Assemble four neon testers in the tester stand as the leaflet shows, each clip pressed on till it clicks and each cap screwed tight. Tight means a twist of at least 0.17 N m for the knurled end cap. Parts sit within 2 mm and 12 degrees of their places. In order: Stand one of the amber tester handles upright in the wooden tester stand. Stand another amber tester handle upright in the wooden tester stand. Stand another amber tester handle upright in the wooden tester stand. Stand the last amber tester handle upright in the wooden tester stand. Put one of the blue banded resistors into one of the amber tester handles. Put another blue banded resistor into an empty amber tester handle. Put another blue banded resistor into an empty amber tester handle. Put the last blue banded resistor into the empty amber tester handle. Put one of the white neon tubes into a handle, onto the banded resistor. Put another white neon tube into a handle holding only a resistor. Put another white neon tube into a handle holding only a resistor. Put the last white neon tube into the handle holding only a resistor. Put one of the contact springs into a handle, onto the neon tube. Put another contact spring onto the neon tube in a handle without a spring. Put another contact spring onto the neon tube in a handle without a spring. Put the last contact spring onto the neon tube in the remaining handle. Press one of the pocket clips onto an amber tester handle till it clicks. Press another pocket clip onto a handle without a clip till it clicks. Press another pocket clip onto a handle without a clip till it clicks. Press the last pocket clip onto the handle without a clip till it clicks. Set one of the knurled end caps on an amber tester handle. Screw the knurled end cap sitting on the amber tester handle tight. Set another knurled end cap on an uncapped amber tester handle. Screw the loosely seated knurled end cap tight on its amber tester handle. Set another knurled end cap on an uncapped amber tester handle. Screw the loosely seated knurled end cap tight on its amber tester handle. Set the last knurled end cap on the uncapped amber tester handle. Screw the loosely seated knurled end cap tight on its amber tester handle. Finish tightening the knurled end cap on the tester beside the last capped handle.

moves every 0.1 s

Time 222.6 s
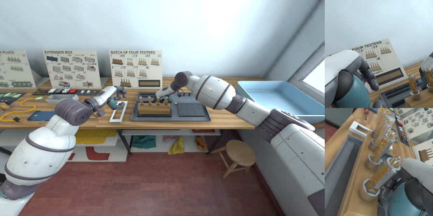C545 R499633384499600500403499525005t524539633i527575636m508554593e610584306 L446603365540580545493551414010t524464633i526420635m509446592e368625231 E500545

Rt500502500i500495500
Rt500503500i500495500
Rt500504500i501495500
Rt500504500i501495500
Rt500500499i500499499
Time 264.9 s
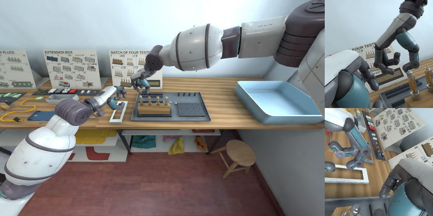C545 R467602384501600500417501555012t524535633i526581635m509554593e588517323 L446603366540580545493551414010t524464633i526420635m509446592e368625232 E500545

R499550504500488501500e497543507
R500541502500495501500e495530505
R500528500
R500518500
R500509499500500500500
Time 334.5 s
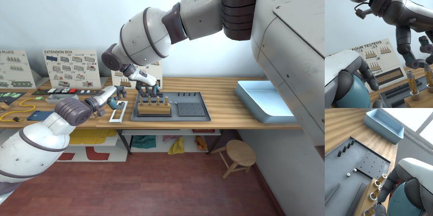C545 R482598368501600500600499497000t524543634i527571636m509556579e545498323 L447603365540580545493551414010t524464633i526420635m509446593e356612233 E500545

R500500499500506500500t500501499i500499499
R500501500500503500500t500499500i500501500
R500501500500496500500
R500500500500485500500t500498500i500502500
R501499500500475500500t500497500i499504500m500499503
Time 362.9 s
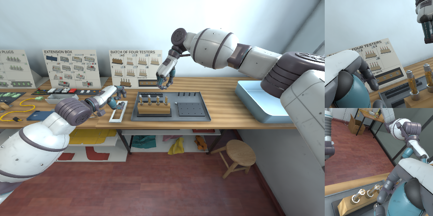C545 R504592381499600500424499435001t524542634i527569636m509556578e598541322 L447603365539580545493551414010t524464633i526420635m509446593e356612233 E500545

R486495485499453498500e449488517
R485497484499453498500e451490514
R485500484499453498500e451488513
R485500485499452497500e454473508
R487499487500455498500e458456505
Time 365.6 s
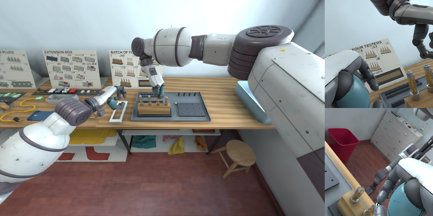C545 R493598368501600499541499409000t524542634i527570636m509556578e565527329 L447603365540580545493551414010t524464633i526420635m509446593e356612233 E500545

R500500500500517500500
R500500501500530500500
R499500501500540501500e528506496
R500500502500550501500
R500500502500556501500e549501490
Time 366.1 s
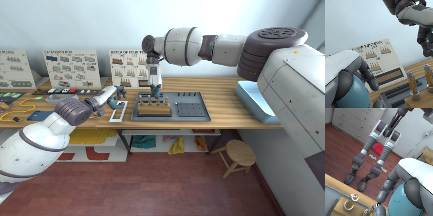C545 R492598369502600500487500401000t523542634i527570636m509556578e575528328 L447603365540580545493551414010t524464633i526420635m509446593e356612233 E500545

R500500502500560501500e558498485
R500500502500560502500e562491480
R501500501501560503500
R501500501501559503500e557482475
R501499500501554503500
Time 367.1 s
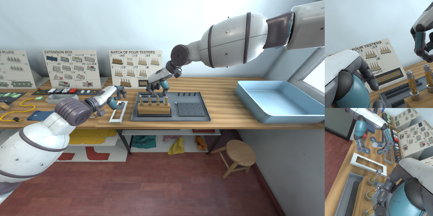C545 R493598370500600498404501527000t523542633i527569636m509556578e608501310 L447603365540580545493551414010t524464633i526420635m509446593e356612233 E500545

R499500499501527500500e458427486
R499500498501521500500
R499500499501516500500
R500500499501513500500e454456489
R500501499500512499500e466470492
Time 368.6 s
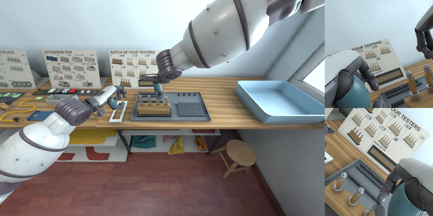C545 R494598370499600499486500599000t523542634i527569636m509556578e587477308 L446603365539580545493551414010t524464633i526420635m509446593e355612233 E500545

R499500498500557499500e449502515
R499500498501556498500e464526524
R500500498500555498500e478548530
R500501499499555498500
R499501499499554498500
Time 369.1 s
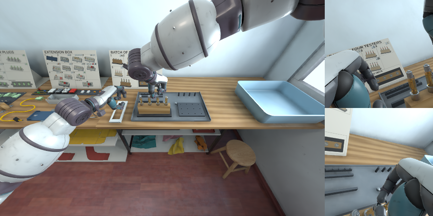C545 R494598369499600500567501574000t523542634i527569636m509556578e572490319 L447603365539580545493551414010t524464633i526420635m509446593e356612233 E500545

R497500498500550498500
R498500497500544498500e470518510
R500500498499534498500
R500501499499524499500
R500501500499515499500
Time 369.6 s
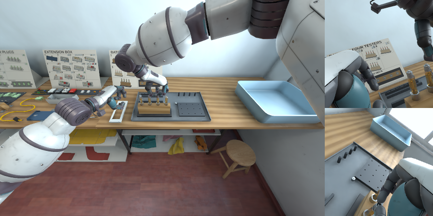C545 R494598368501600501600499505000t524542634i527569636m509556578e560498323 L447603365540580545493551414010t524464633i526420635m509446593e356612233 E500545

R499500500499509499500
Re496500500
R500500500500501500500
hold
hold
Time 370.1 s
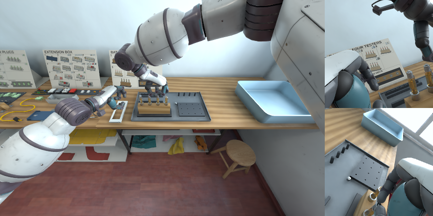C545 R494598368501600500600499497000t524542634i527569636m509556578e558499324 L447603365540580545493551414010t524464633i526420635m509446593e356612233 E500545

R499500500500503500500i502493496
R499500500500506500500t501503499i501497499
R499501500500503500500t500499500i499500500
R500501500500496500500i499501500
R501500500500485500500
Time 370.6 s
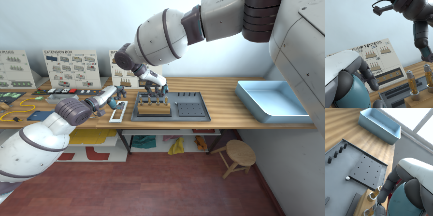C545 R494598368501600500600499495001t524542634i527570636m509556578e558500324 L447603365540580545493551414010t524464633i526420635m509446593e356612233 E500545

R501500500500474500500t500498500i500502500e511488495
R501500500500462500500t500497500i500503500m500500502
R501500500500453500500t500497500i499506500m500499507e536496495
R502499501500446500500t500499499i499505499m500498509
R502500502500443501500t501501499m500498509
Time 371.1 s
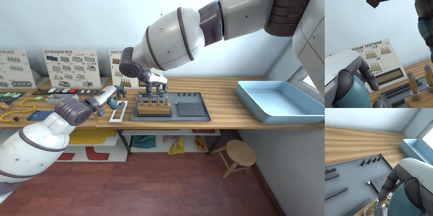C545 R494598369502600500581499558006t523538633i526576636m509555585e571496321 L447603365540580545493551414010t524464633i526420635m509446593e356612233 E500545

R501499502500441501500t501502500m500500507e556493485
R500499501500441501500e559498483
R500499501500441502500m500500503e560503481
R500500501500443502500e557508481
R500500502501449502500e549507482
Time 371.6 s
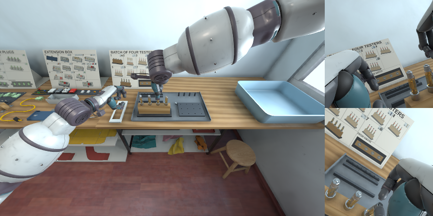C545 R494598369502600499502501600005t524540633i526577635m509554592e597495314 L447603365540580545493551414010t524464633i526420635m509446593e356612233 E500545

R500500501500455502500
R499500501499460502500e526505489
R499500501499466502500
R499500501499471502500
R500500501499474502500e510506497
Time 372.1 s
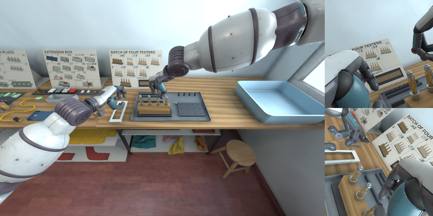C545 R493598370501600500432501574005t524540633i526577635m509554593e608497309 L447603365540580545493551414010t524464633i526420635m509446593e356612233 E500545

R500500501499474502500
R499500502500474501500e516537504
R499500501499473501500e521557506
R500501501499473501500e518567507
R501501501499472501500e509562507
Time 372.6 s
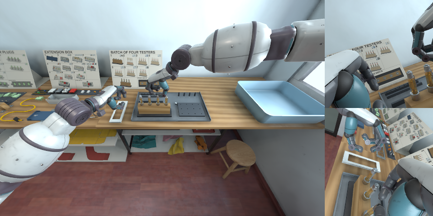C545 R493598370500600500406500535005t524540633i526577635m509554593e615516311 L446603365540580545493551414010t524464633i526420635m509446593e356612233 E500545

R500502500499470500500
R499499500499465500500
R498501499499461500500
R498501500499456500500e469526518
R498501499499450499500
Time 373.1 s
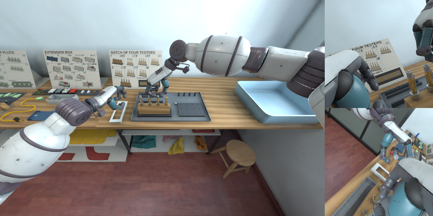C545 R492598370499600501404499473005t524540633i526577635m509554593e609536317 L447603365539580545493551414010t524464633i526420635m509446593e356612233 E500545

R498501499498445499500e445512525
R498500498498442498500
R498500498499441498500e435494522
R498500497500441498500e439489517
R499498498500444498500e444484513
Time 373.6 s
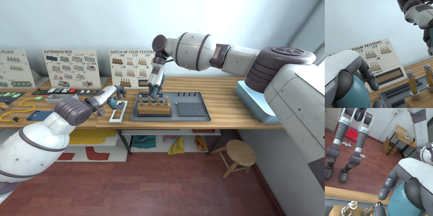C545 R492598369498600500461499408005t524540633i526577635m509554593e582537327 L447603365539580545493551414010t524464633i526420635m509446593e356611233 E500545

R500500498500449497500e452479509
R500499499500458497500e462472505
R500500499500468497500e472473502
R501499499500479498500
R501500500500487498500e490491500
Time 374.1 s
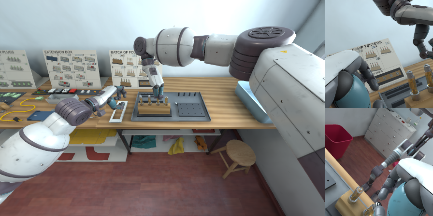C545 R492598368500600499533499406005t524540633i526577635m509554593e566528329 L447603365540580545493551414010t524464633i526420635m509446593e356612233 E500545

R501500500500493499500
hold
hold
hold
Rt500501500i500499500
Rt500505500i501495500
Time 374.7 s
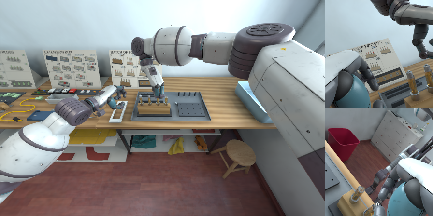C545 R493597368501600499541499409004t524541633i526577635m509554593e565526329 L447603365540580545493551414010t524464633i526420635m509446593e356612233 E500545

hold
Rt500504500i501495500
Rt499503500i500495500
Rt500501499i500498499
R500501500t501504497i501496497m500500497
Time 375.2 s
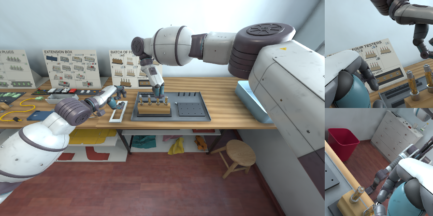C545 R493597368501600499541499409000t524544634i527572636m509554593e565526329 L447603365540580545493551414010t524464633i526420635m509446593e356612233 E500545

Rt501506496i501494496m500499496
R500501500500501500500m500499496
R500500500500507500500t501508497i501493497m500500496
R500500500500516500500m500500496e508501499
R500500501500528500500m500500496
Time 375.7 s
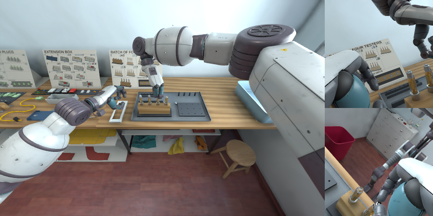C545 R492598368501600499535499407000t524544634i527572636m509553587e566527329 L447603365540580545493551414010t524464633i526420635m509446593e356611233 E500545

R500501501500539500500m500500496e524503497
R500501502500549501500
R500501502500556501500t501507496m500500496e548502491
R501501502500559501500
R501500502500560502500e561495482
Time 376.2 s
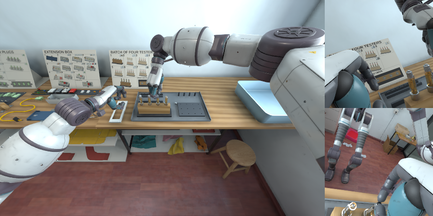C545 R492598369503600499450501413000t524544634i527572635m509553580e584527326 L447603365540580545493551414010t524464633i526420635m509446593e356612233 E500545

R501500502501560502500m500502499e562487477
R501500501501560502500e557480475
R501500500501555503500e547475475
R501500500501549503500
R500500500501544503500e520458480
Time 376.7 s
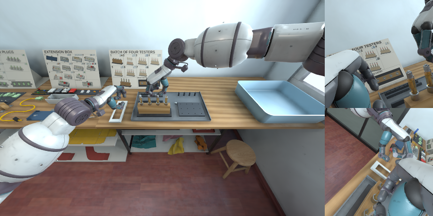C545 R493598370502600499400502493000t524544634i527571635m509555579e608516315 L447602365540580545493551414010t524464633i526420635m509446593e355611233 E500545

R500500499501537502500
R500500499501532501500e491443486
R499501499501529501500
R499501499501528501500e457425486
R499501498501522500500
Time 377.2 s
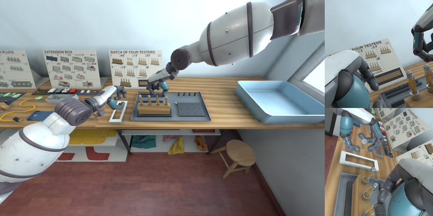C545 R493598370499600499413500549000t523543633i527571635m509555579e601487308 L446603365540580545493551414010t524464633i526420635m509446593e355612233 E500545

R499501499501516499500e450443488
R500501499501512499500e456458489
R500501499500512500500e467471492
R500501499500512499500e480483495
R500501499500512499500
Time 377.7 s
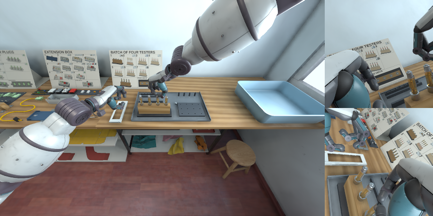C545 R494598370499600499428500569000t523543633i527571635m509555579e584469304 L447603365540580545493551414010t524464633i526420635m509446593e356612233 E500545

R500501500501512499500
R500501500501512500500
R500501500501512500500e521519506
R500501500500516500500e522524508
R500501500500527499500
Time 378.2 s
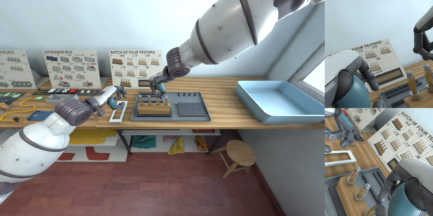C545 R494598370500600500442500581000t523543633i527571635m509555579e590474305 L447603365540580545493551414010t524464633i526420635m509446593e356612233 E500545

R500500499500537500500
R499500499501544499500e477502510
R500501499501551499500e457496511
R499501498501556499500e444494512
R499501498500556498500t503509496m500501499e451508517
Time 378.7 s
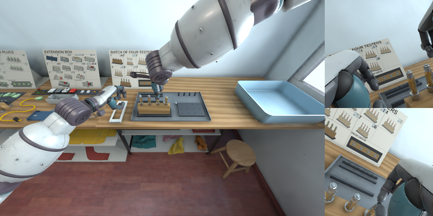C545 R494598369498600500521501598000t523543634i527571635m509555579e578476310 L447603365540580545493551414010t524464633i526420635m509446593e356612233 E500545

R499500498500554498500e466530524
R500501498499554498500
R500502498499554498500e465531520
R498500498500551498500e472535519
R498501498499547498500
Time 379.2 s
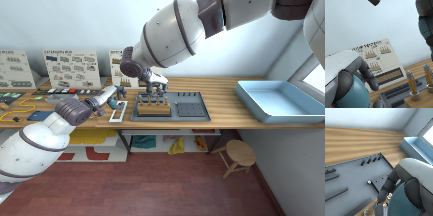C545 R494598369499600501587501549000t524544634i527571636m509556578e564491320 L447603365539580545493551414010t524464633i526420635m509446593e356612233 E500545

R500501499499537498500
R500501500499527498500
R499501499499517499500
R499501500499510499500
R500501500500505500500
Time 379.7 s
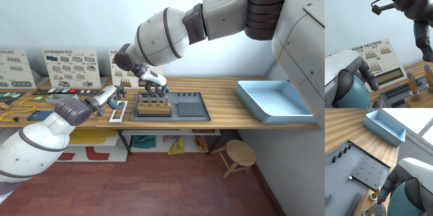C545 R494598368501600500600499498000t524544634i527571636m509556578e558499324 L447603365540580545493551414010t524464633i526420635m509446593e356612233 E500545

hold
R500501500500500500500
hold
hold
R500501500500503500500t501504498i501497498
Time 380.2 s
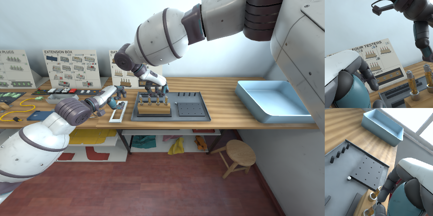C545 R494598368501600500600499497000t524544634i527571636m509556578e558499324 L447603365540580545493551414010t524464633i526420635m509446593e356612233 E500545

R500501500500506500500t500501500i500499500
R500500500500503500500t500499500i500501500
R501500500500496500500
R501500500500485500500t500498500i500502500e505492497
R501500500500474500500t500497500i499503500m500500501
